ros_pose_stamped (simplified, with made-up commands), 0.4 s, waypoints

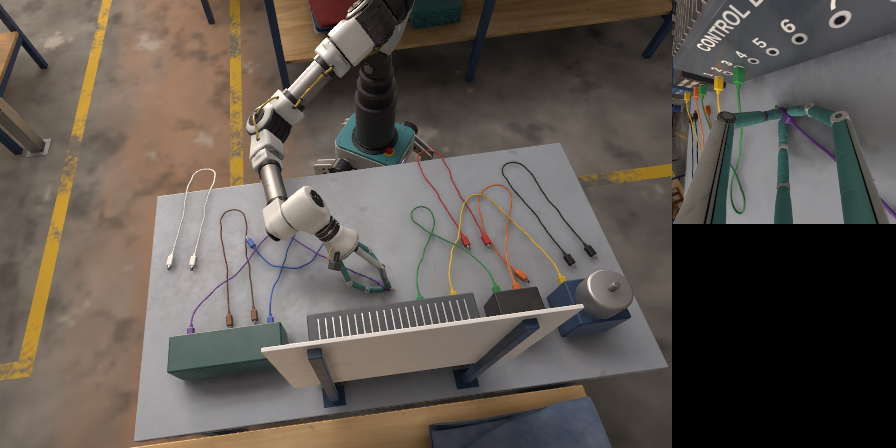R 373 -744 15, 71 -3 -71, -71 3 -71, 10, tips 0 -9 198, 12 5 199, -11 4 199. Base. Camera 505 -1121 1039, -27 40 -87, 88 47 -6
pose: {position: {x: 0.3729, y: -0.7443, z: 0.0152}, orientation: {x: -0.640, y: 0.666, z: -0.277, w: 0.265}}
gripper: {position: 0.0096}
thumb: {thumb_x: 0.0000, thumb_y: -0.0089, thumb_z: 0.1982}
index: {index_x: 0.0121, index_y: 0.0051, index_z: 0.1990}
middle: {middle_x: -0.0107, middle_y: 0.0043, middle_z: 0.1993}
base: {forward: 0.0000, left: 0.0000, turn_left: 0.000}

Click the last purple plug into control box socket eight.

pose: {position: {x: 0.3685, y: -0.7466, z: 0.0452}, orientation: {x: -0.635, y: 0.670, z: -0.281, w: 0.262}}
gripper: {position: 0.0045}
thumb: {thumb_x: 0.0000, thumb_y: 0.0033, thumb_z: 0.1939}
index: {index_x: -0.0099, index_y: -0.0049, index_z: 0.1900}
middle: {middle_x: 0.0125, middle_y: -0.0059, middle_z: 0.1894}
base: {forward: 0.0001, left: -0.0003, turn_left: 0.000}
